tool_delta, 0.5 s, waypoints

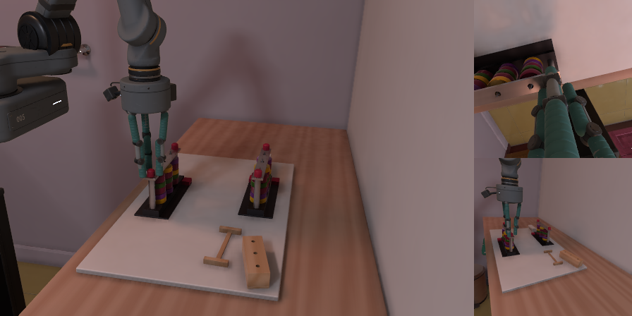R -179 376 845, 1 100 0, 34 0 -94, 26. Base. Camera 504, 1 38 93, 100 -3 0

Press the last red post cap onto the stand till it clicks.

R500494461500500500504 B500500500
